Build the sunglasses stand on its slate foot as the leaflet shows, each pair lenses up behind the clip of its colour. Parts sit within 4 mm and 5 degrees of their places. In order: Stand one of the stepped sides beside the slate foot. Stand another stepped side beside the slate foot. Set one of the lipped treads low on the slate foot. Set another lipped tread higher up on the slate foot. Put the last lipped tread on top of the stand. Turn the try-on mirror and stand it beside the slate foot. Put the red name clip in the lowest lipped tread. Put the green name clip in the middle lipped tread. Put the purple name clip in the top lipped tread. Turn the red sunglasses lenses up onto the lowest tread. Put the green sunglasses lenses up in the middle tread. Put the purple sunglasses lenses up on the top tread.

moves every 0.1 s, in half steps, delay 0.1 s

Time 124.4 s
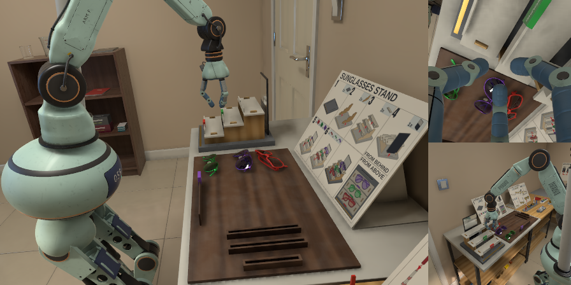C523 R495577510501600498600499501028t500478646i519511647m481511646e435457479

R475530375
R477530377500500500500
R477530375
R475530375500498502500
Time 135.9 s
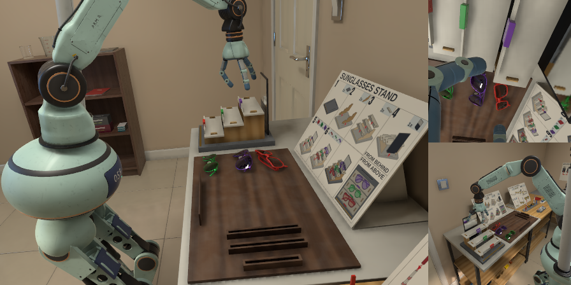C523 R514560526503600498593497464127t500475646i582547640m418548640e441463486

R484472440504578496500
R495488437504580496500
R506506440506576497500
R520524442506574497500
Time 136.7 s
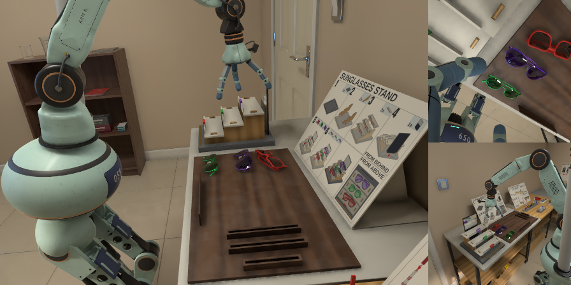C523 R517563502508600502513501401127t500476645i582547640m418548640e439459476

R544558448508566497500
R544556448508566497500
R543556450508566497500
R543558450508566499500
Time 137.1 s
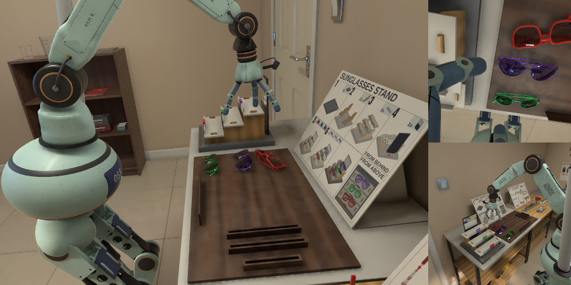C523 R528577489511599504458508410127t500476645i582547640m418548640e451468472

R541556450510564499500
R544556448510566499500
R541556450510564499500
R541554454510560499500
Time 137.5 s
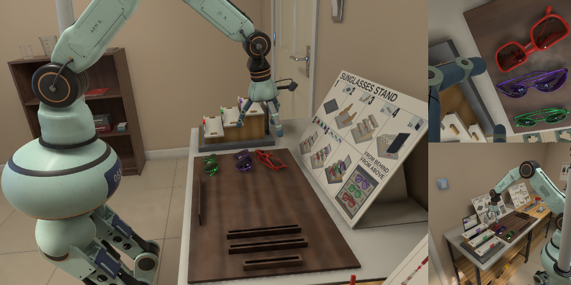C523 R537589478513599506420514442127t500476645i582547640m418548640e460477468

R534546459508552499500
R525532470506538499500
R516520482504524498500
R507510491502512498500
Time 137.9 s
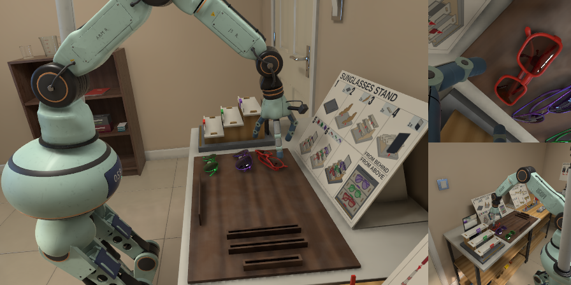C523 R544598471515599507406516471127t500476645i582547640m418548640e465483465

hold
hold
hold
hold
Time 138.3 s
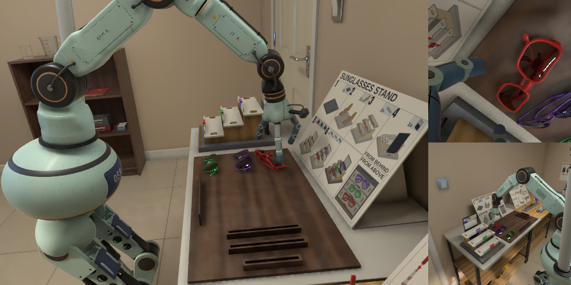C523 R545599470516598507404517477127t500476645i582547640m418548640e466484464

R497504506500496500500
R495512514500490500500
R492520519500486500500
R490528519500486500500
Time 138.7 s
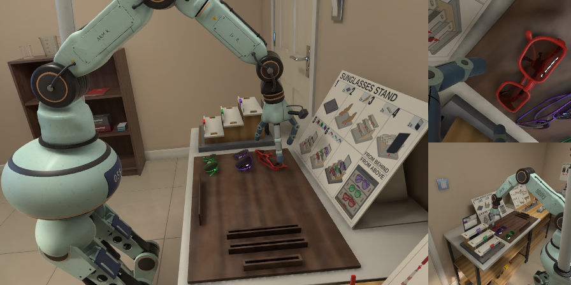C523 R544601473516598508406517471127t500476645i582547640m418548640e466485465

R493532511
R498532504500496500500
R500526502
R500524500
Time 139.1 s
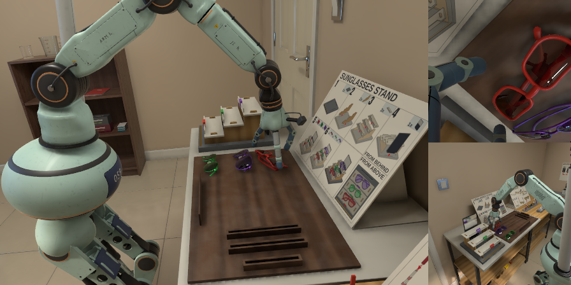C523 R543607474515598509407517467127t500476645i582547640m418548640e468487466

R500514500
hold
hold
Ri494497504m505497503
Ri488493507m512493506
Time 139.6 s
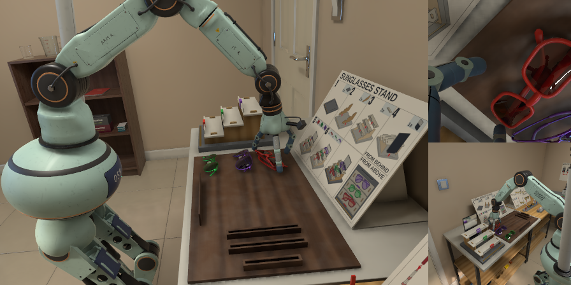C523 R543610474515598509407517467127t500476645i582547640m418547640e469489466

Rm512493506
Ri492495504
Ri489494504m510495504
Ri488495504m513495505
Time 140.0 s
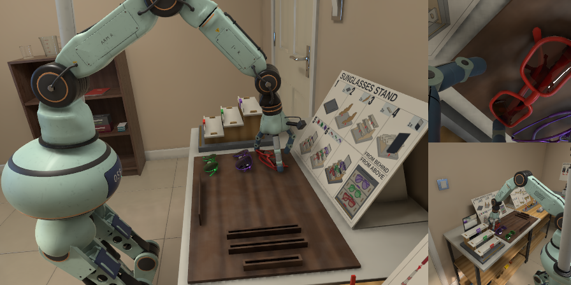C523 R543610474515598509407517467114t500476645i575541645m425541645e469489466

Rt500499500
Rt500499501i490499503
Rt500498501m513497504
hold
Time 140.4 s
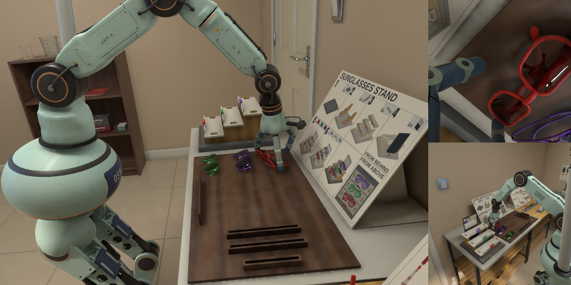C523 R543610474515598509407517467114t500475646i574539645m425540645e469489466

hold
R500488500
R500472500
R498448502
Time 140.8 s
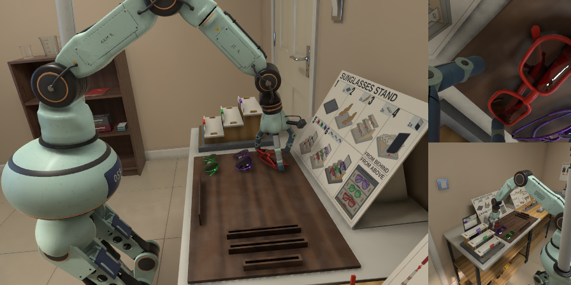C523 R543607474515598509407517467114t500474646i575540644m426539645e468487466

R494432503498496502500
R479430512496482502500
R460434522494470501500
R447434531494460501500
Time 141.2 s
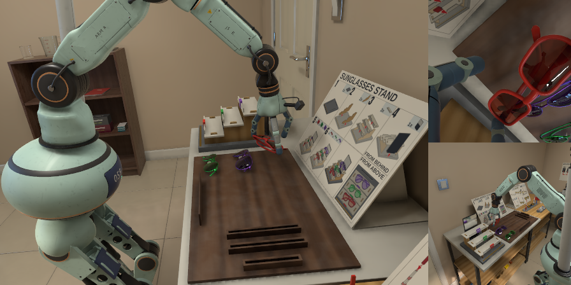C523 R538592477514599508412516455114t500474646i575540644m426539645e460477467

R438434534492454503500
R434438535492448503500
R434444539492444503500
R437456544491440505500
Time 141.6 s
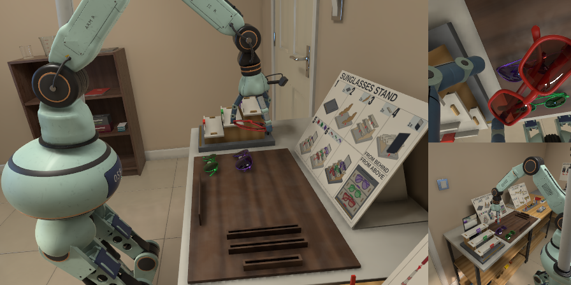C523 R526580483511599507431512429114t500474646i575540644m426539645e451467470

R439468548491436507500
R441480548493432507500
R444490550495430506500
R448496551495430506500
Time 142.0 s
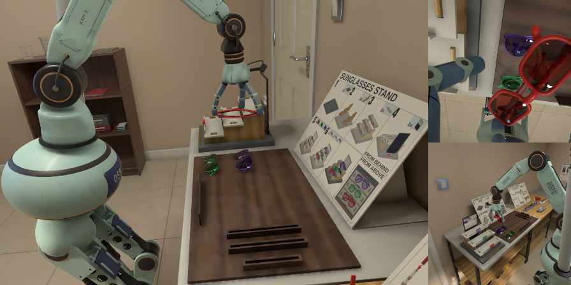C523 R511574495504600504479505402114t500474646i575540644m426539645e440460474

R446498553495428508500
R446500553497428508500
R448500551497430508500
R448500551499430508500
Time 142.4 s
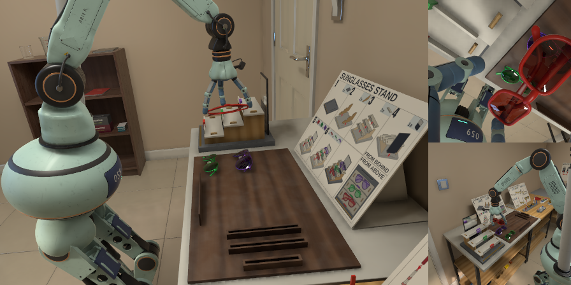C523 R501574505499600502526502403114t500474646i575540644m426539645e437458477

R446500553501428508500
R448502553501428508500
R452504551501430510500
R458510552503430510500
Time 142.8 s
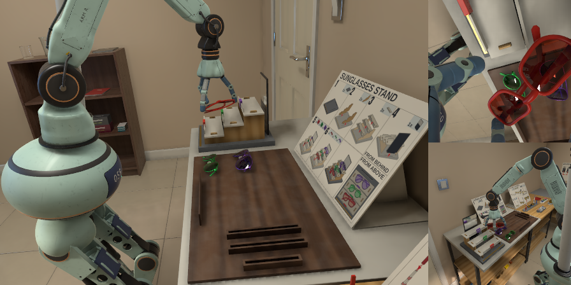C523 R489574516493600499572504430114t500474646i575540644m426539645e435457481

R464520555505428511500
R474530554507428511500
R484536553507430511500
R491538543507442511500
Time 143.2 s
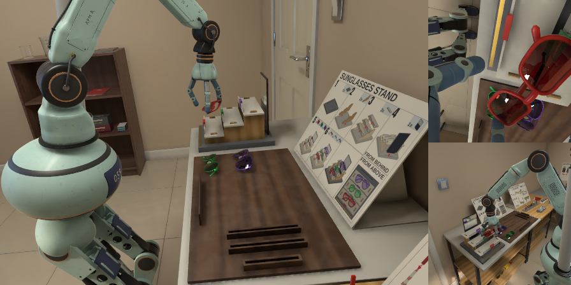C523 R482579527486599496597512478114t500474646i575540644m426539645e436460488

R494540534507456509500
R496538518504474504500
R497532508502488500500
R500518502
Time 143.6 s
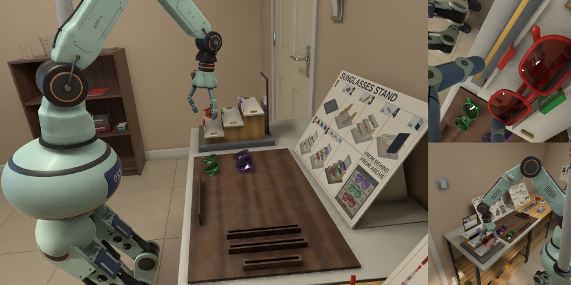C523 R481588534483598495598518507114t500474646i575540644m426539645e442467496

hold
hold
hold
R510506499
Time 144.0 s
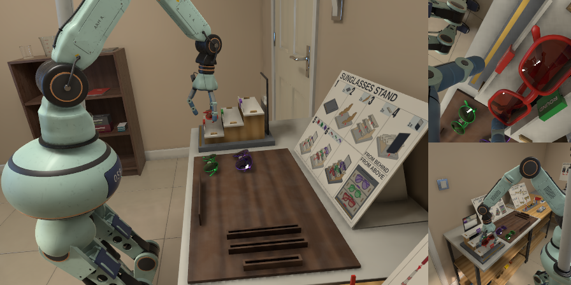C523 R481589534483598495598517507114t500474646i575540644m426539645e443468496

R517514496
R514520497
R506520499
R500520500
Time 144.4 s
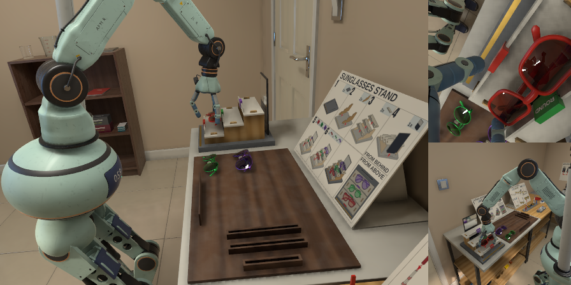C523 R483592533483598495598518507114t500474646i575540644m426539645e445470496

R500520500
R500520500
R500518500
R498514500
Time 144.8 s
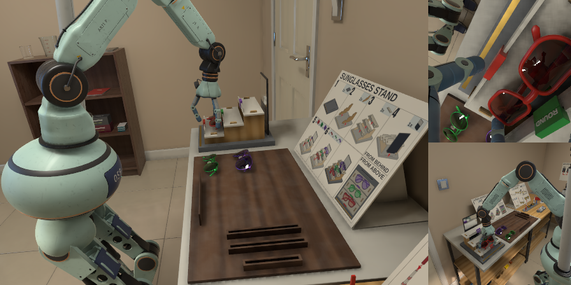C523 R483596533483598495598517507114t500474646i575540644m426539645e447472498

R498510500
hold
hold
hold
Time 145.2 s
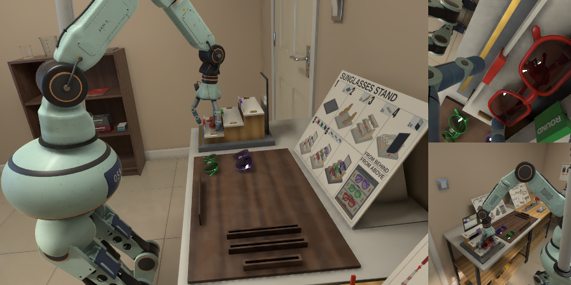C523 R483598533483598495598517507114t500474646i575540644m426539645e447473498

Ri506504497m494504497
Ri514508491m485509490
Ri517510487m482511487
R500502500i511507492m488508491
Ri499502500m500502500
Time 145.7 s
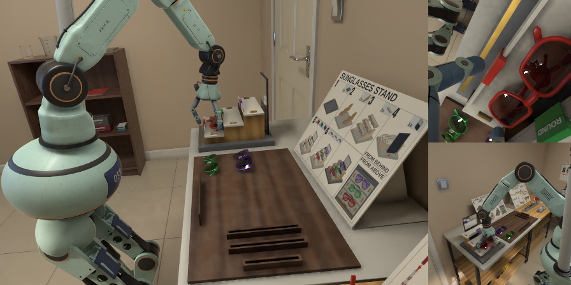C523 R483598533483598495598517507138t500474646i590549634m411549635e448473498

Ri493499505m506499505
Rt500501499m507498505
Rt500502499i495498504
Rt500503498m503499502
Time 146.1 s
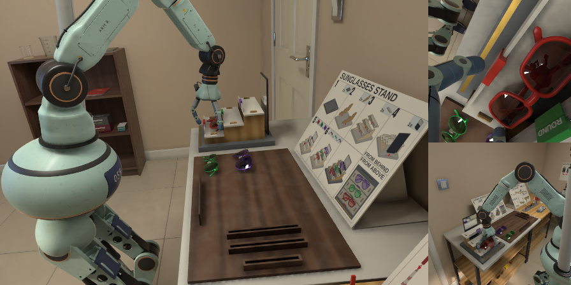C523 R483598533483598495598517507130t500474646i584548639m417548639e448473498

hold
hold
hold
R500486500
R500468500t500499501
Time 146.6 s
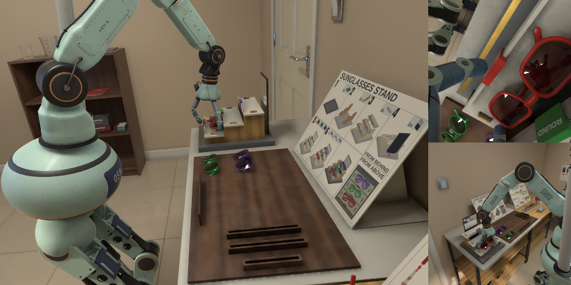C523 R483598533483598495598517507126t500477644i582547640m418547640e447472498

R500446496
R499434488
R496442465
R494460439
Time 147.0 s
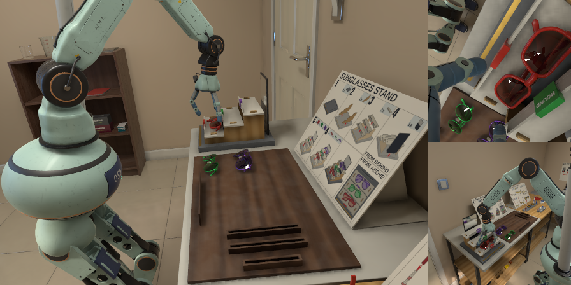C523 R483586531483599495598517507127t500476645i582547640m418547640e441465493

R493480411
R492492389
R488508380498498502500
R488522382
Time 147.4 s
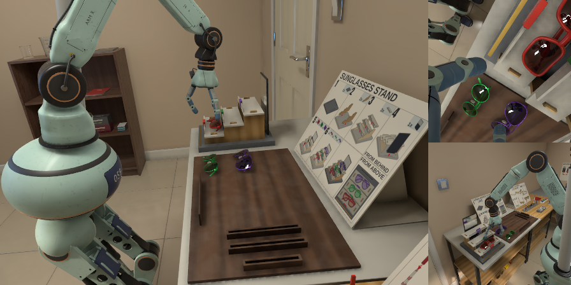C523 R481582511483598496598517507127t500476645i582547640m418547640e437459482

R490538386
R491550392498498500500
R492554403
R493550415
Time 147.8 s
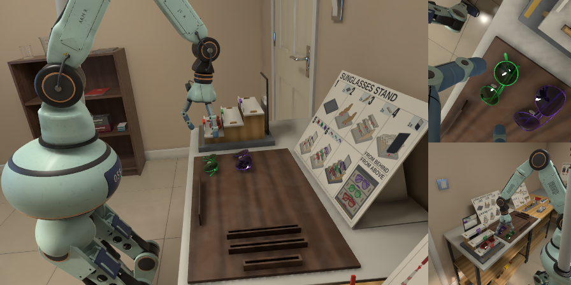C523 R479590489483598495598518508127t500476645i582547640m418547640e439459475

R495538437
R496522461
R498510484
R498504496
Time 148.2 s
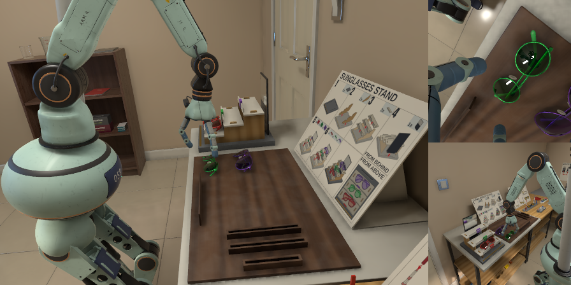C523 R478598475483598495598518509127t500476645i582547640m418547640e444462470

hold
hold
R503512492
R504526484
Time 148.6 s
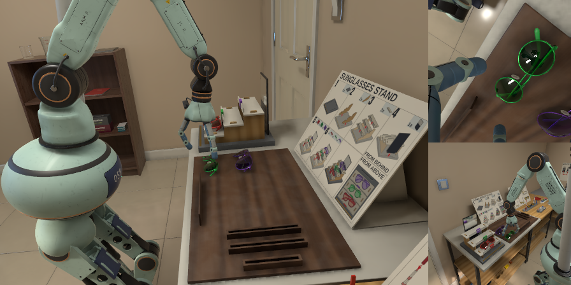C523 R478599474483598494598518509127t500476645i582547640m418547640e445463470

R502538484
R501542490
R500536496
R500528498
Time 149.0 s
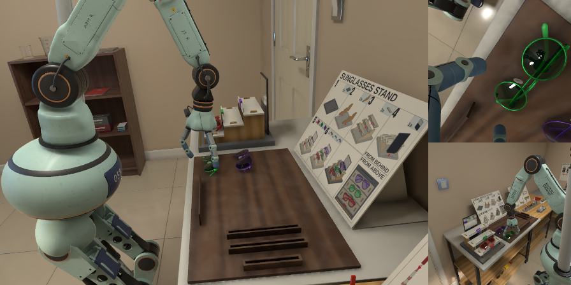C523 R479607472483598494598518509127t500476645i582547640m418547640e451468470

R498518500
R500506500
hold
hold
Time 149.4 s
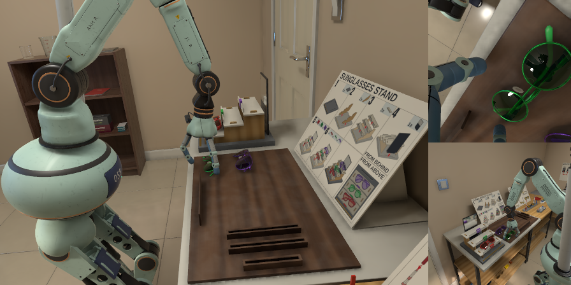C523 R479610472483598494598518509127t500476645i582547640m418547640e453469470

Ri489494506m512493506
Ri490495505m510494505
Ri491495504m510494504
Ri494496502m507496502
Ri494496501m507496501
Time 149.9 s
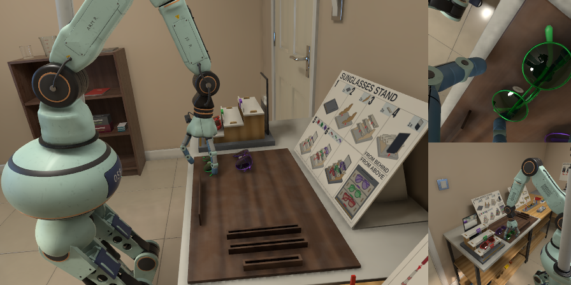C523 R479610472483598494598518509112t500476645i573542645m428542645e453469470

Ri494497501
Rt500498501i495498501
Ri494498501m503498501
Ri492497501m505498502
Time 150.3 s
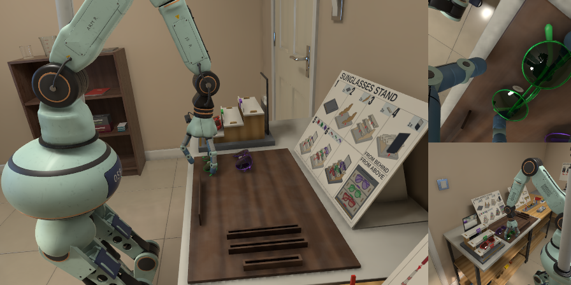C523 R479610472483598494598518509104t500476646i568538646m433538646e453469470

Ri491497501m508497503
Ri490497501m510497503
Rm513497503
R500498500i490499502m515498502
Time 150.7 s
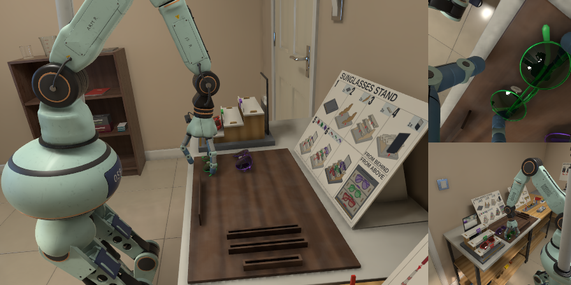C523 R479610472483598494598518509102t500474646i565536646m433537646e453469470

R500486500
R500472502
R502450504
R503432510
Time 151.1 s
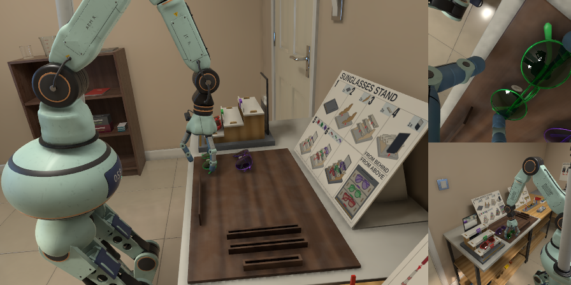C523 R479605472483598494598518509102t500474646i567537645m435536646e448465470

R511432533500502500500
R520438560
R529440584
R534438596
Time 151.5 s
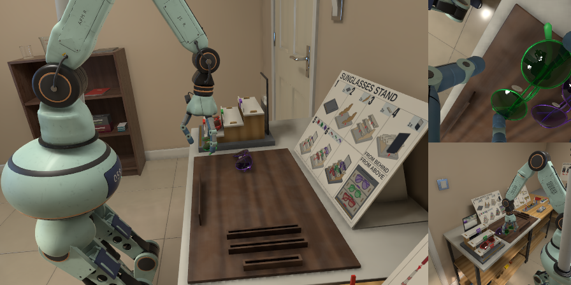C523 R481593479483598494598517508102t500474646i567537645m435537646e442460472

R536442602
R535446606
R537460610
R538472615502502500500
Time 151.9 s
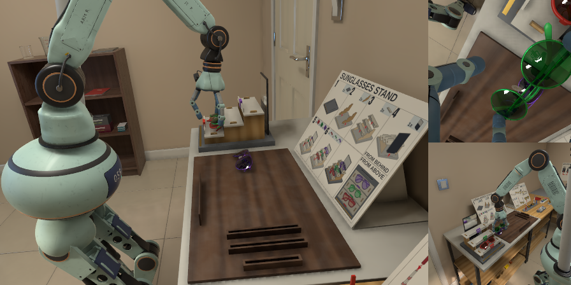C523 R488580501483598494598517508102t500474646i567537645m435537646e439460479

R538484615
R537494608
R531504590
R523512569
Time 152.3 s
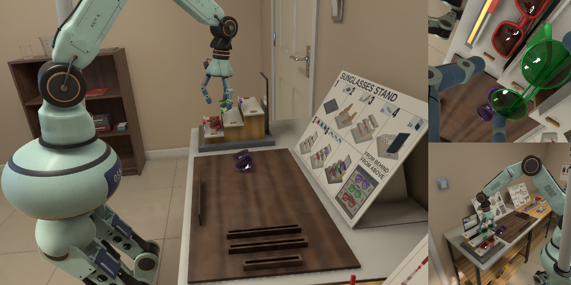C523 R496575525483598494598518507102t500474646i567537645m435537646e445467490

R514522540
R507526515
R502518504
hold
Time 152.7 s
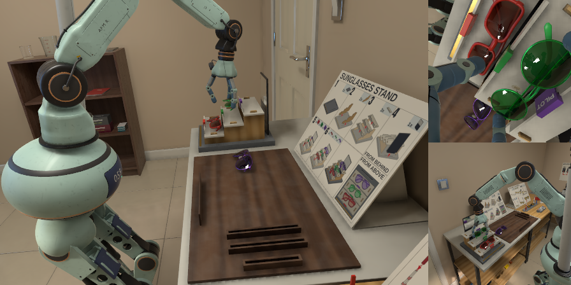C523 R499580535483598494598518507102t500474646i567537645m435537646e449473496

hold
hold
R504506496
R509512495
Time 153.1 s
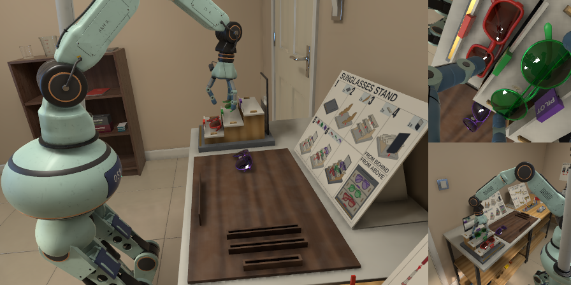C523 R499580535483598495598517507102t500474646i567537645m435537646e449473496

R508516497
R504520498
R500522500
R500520500
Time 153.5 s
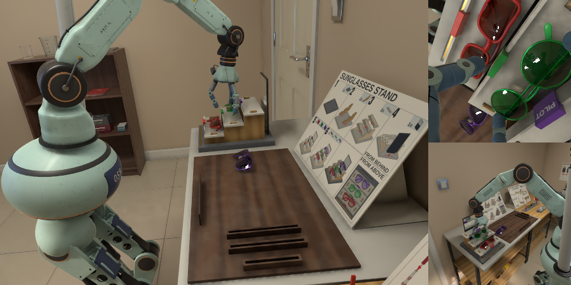C523 R500585535483598495598518507102t500474646i567537645m435537646e451475497

R500518500
R498518500
R498514500
R500510500
